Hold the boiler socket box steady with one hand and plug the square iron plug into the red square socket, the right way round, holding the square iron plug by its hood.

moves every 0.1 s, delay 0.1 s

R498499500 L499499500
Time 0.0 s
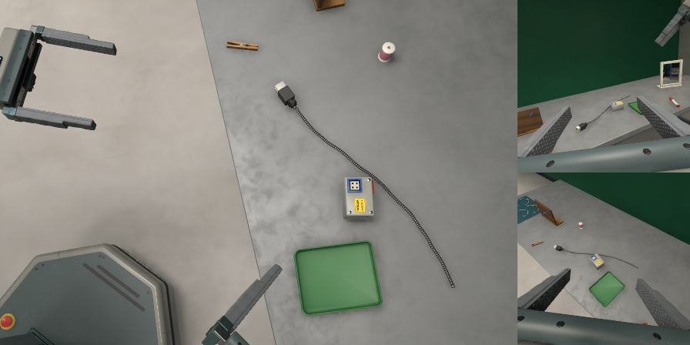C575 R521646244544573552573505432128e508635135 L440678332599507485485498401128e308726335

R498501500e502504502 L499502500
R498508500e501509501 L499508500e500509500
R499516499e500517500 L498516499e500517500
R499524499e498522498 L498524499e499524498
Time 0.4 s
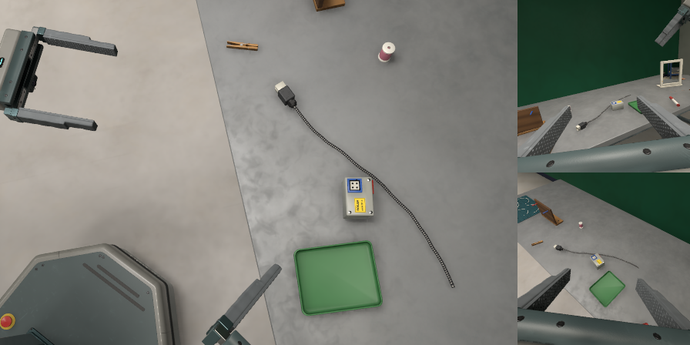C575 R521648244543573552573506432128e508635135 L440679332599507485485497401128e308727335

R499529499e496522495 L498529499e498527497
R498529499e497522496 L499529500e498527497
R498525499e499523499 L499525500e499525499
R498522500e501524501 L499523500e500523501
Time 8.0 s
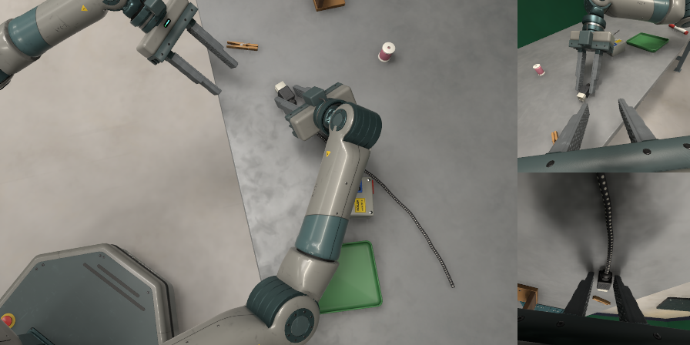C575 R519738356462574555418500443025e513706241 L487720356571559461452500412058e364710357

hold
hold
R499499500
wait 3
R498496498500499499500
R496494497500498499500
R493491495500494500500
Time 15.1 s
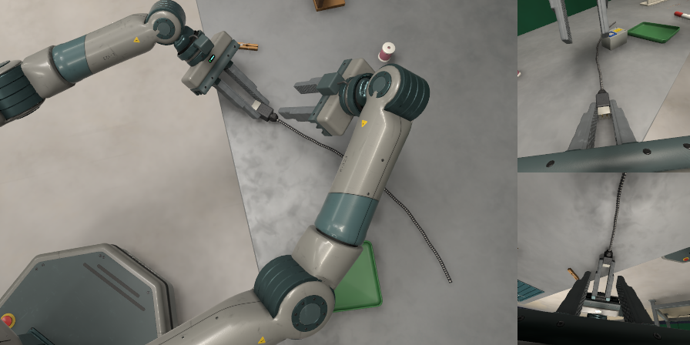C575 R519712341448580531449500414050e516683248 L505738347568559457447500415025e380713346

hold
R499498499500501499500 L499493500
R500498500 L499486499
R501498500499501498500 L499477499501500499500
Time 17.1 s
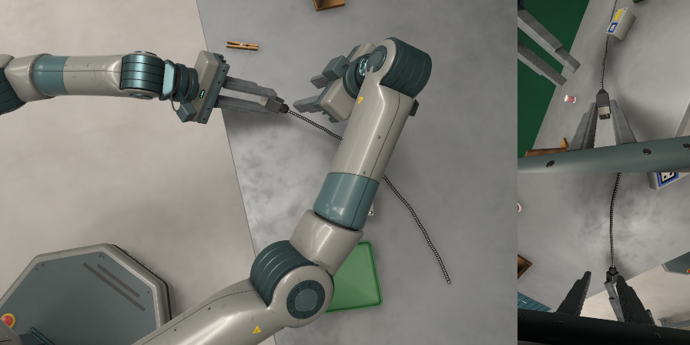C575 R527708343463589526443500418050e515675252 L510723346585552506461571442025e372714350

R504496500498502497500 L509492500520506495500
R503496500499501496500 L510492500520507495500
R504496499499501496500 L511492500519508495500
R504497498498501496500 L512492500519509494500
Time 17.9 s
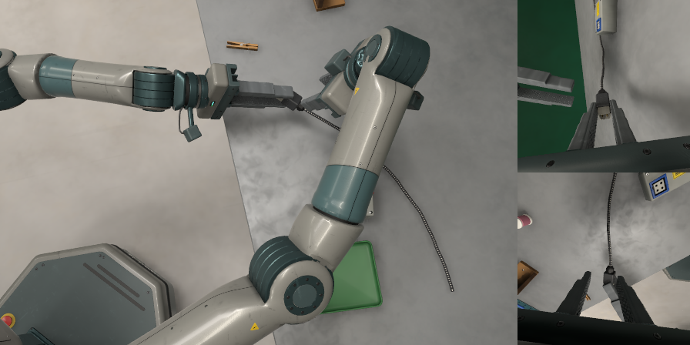C575 R531706343472593523440502420050e514671254 L519719347593536510465593490025e374711351

R503496498498501496500 L514491500516511493500
R502496498499501497500 L512491501515511494500
R502497498499502497500 L510492501512510495500
L507493501509508496500
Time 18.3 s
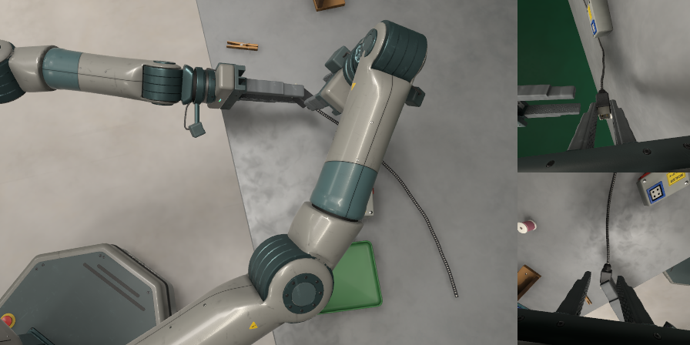C575 R532706342476595522439503421050e514669254 L525716347596527504473595513025e375706353

R500498499 L505495500506505497500
R499498499499500499500
L500498499502501499500
hold
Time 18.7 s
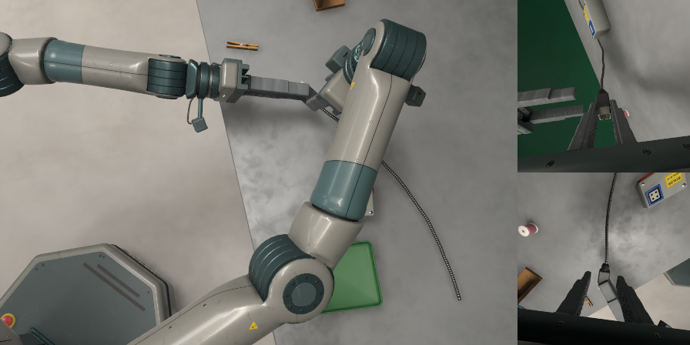C575 R533705342478595521438503422050e514669254 L527715347597524500477595521025e376701354

hold
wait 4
R497499499
L498499498
hold
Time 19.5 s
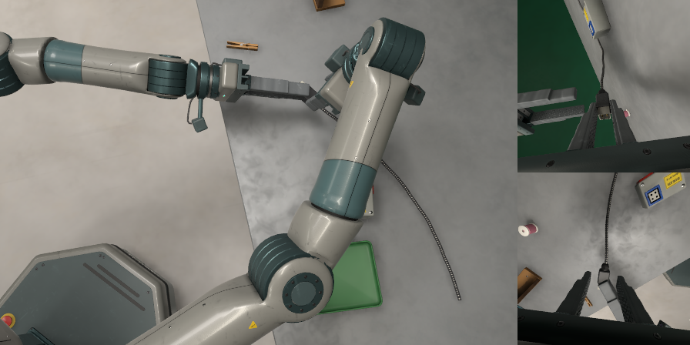C575 R533705342478595521438503422050e514669254 L527715347597524500477595522025e376701354

hold
hold
R497504500
R496510501
R494519503
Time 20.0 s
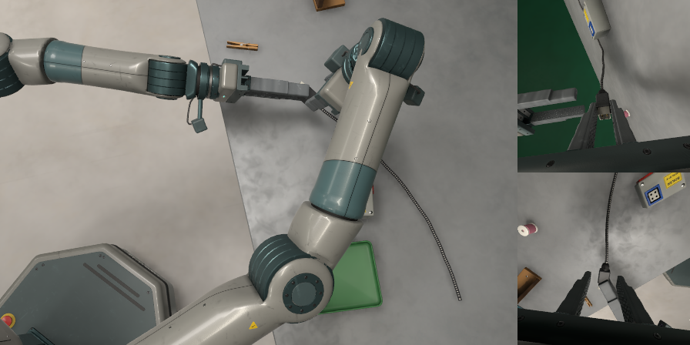C575 R532706342478595521438503422050e514669254 L527715347597524500477595522025e376701354

R492524504501500500500 L499498500
R492525504e498519504
R493522503e497518504
R494515503
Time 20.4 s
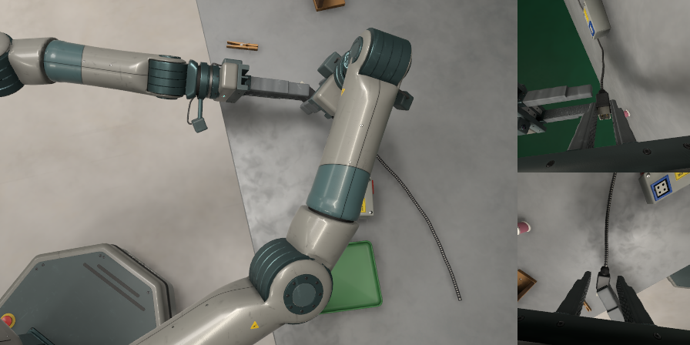C575 R531714343478595521438503421050e514675253 L527715347597524500477595522025e376701354

R495510502 L498499499
hold
hold
hold
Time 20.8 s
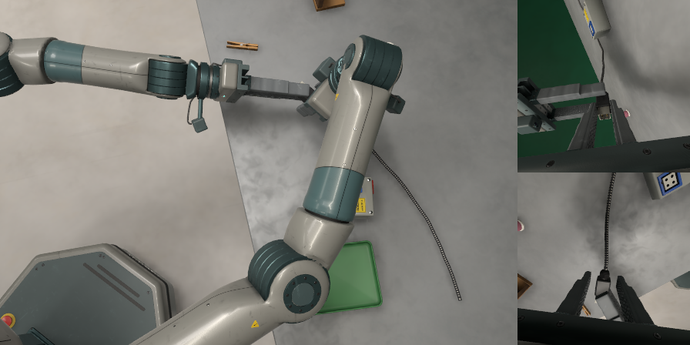C575 R529718344478595522438504422050e514678253 L527715347597524500477595522025e376701354

R499499499500500500460
R499499499500500500460
R498499499500500500461
hold
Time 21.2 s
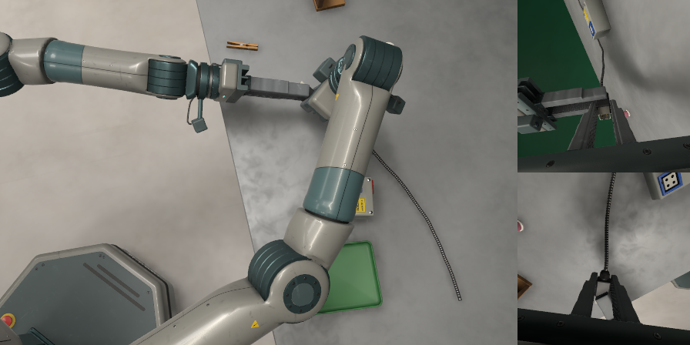C575 R530719344478595522438503422025e514678253 L527715347597524500477595522025e376701354

hold
hold
L499498499500500500523
hold
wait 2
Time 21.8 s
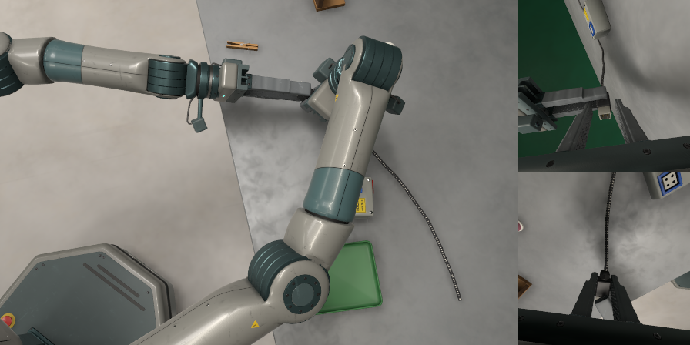C575 R529719344478595521438503422025e514678253 L527715347597524500477595522048e376701354

L495498500
L489497500
L480495500499500500500
L471492498
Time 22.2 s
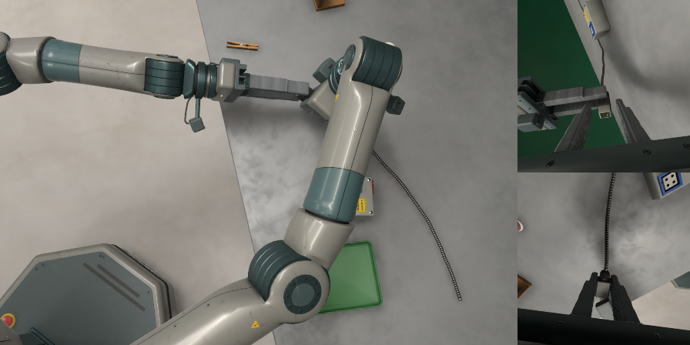C575 R529719344478595521438503421025e514678253 L525714347597524500477595522048e375701355

R502499499500499499500 L468491496497501502540
R508499497500497498500 L469490494494501504540
R518501494501495495500 L478491492490502506540
R530503491502492492500 L489493488486503508540
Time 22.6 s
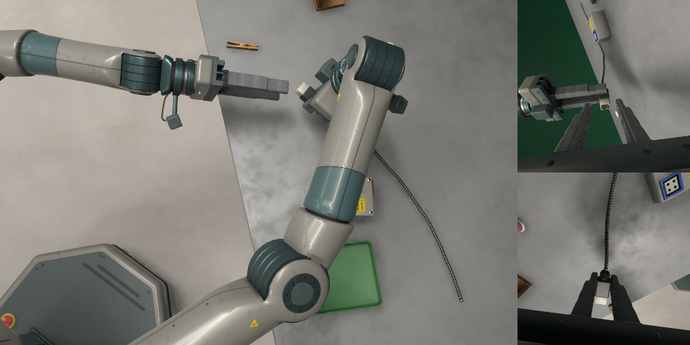C575 R531719344479595521440504420025e514678254 L514711346596527498474595517048e366701359

R542505485502489489500 L499495486483503510540
R552507480502486487500 L505496484482502511540
R556509474501485486500 L507497483481501512540
R555512470499484487500 L508497481481500512534
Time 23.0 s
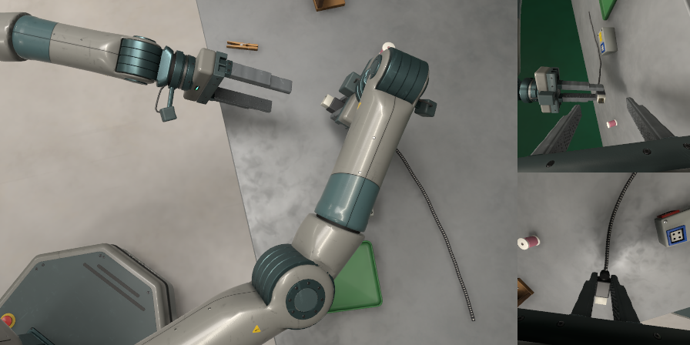C575 R547721339488597521453513413025e515675252 L514710341592536489463593498102e367691362

R552514465497483488500 L508498481481498512500
R548516460495483489500 L508498481482497512500
R542519456494483491500 L509499480482495511500
R536521451492483493500 L510499479482494511500
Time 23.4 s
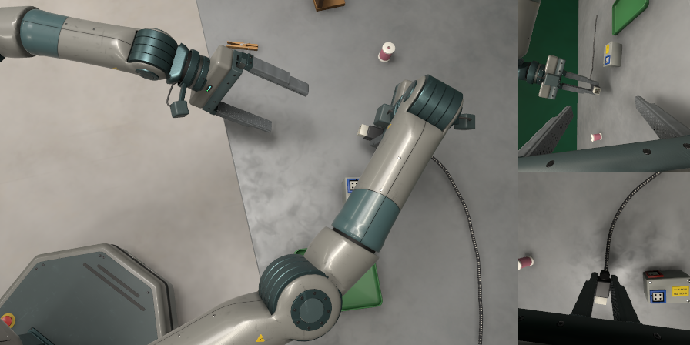C575 R566727326498599516475515404025e517674248 L518710335587546481450583476122e374685360

R529522450491483495500 L510501479482493510500
R522520453490485497500 L511501479483492510500
R515516461491488498500 L511502479483490509500
R508511471493491499500 L512502479483489508500
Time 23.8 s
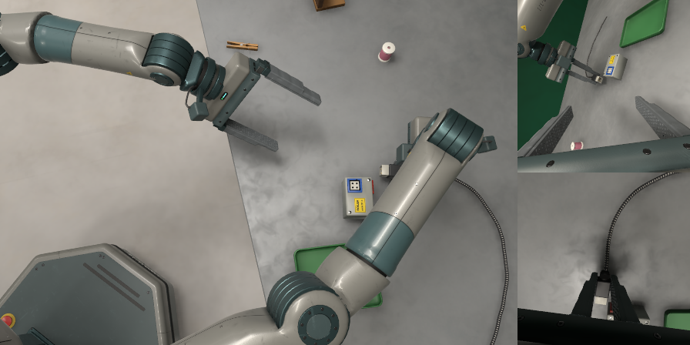C575 R577736309501600505495505400025e520675242 L522710327582553478443568454122e382683355

R503506481 L513503479483488507500
R500502491498498500500 L513504478484487506500
R498500497 L513505478484486505500
L514505477484486504500
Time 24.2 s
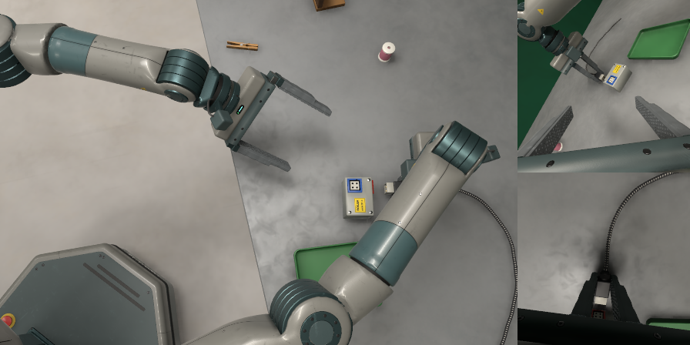C575 R579738303501600500501500400025e521676240 L528712320581555479447551433122e389682350

L514505479484485503500e518505484
L514505478484484502500
L514506478485484501500
L514508478485484500500
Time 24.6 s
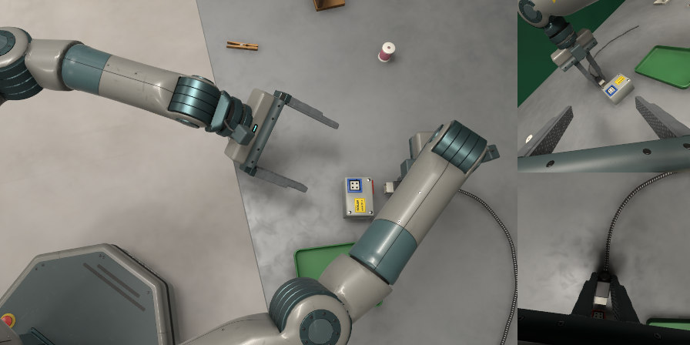C575 R579738303501600500501500400025e521676240 L533715312582555483460534415122e395684345

L515508478486484499500
L515508479486483498500
L514507479486483497500
L514508480486483496500
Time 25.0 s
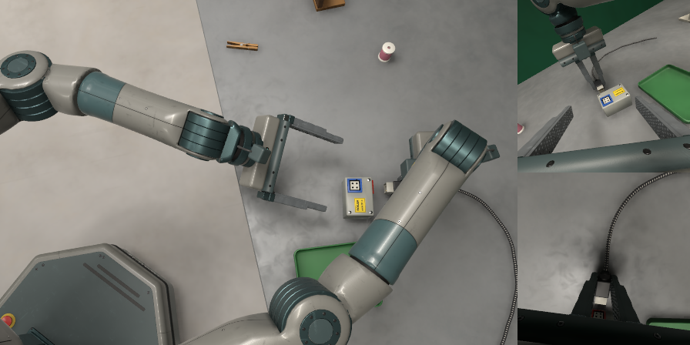C575 R579738303501600500501500400025e521676240 L539718304585551490478518404122e400691338

L515510483487485495500
L517513485490487495500
L517515489493490496500
L517516492495493497500
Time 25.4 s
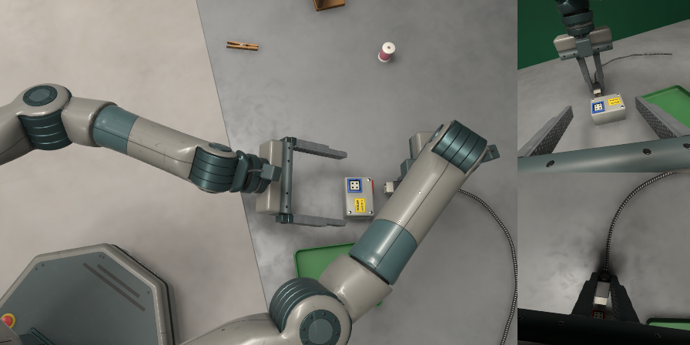C575 R579738303501600500501500400025e521676240 L545722298589546498496503400122e405702328

L514515496
L510512498
L506507499
hold
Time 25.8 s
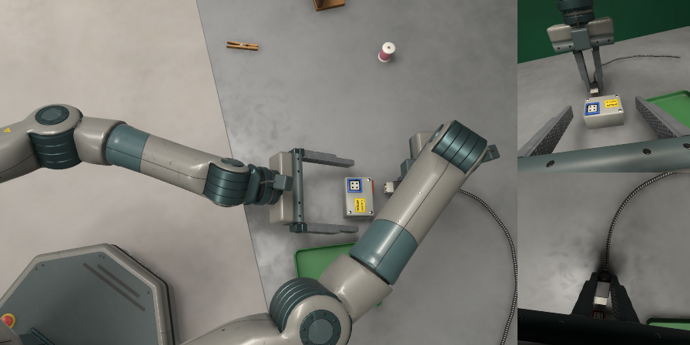C575 R579738303501600500501500400025e521676240 L551728297590544501501500400122e409707320

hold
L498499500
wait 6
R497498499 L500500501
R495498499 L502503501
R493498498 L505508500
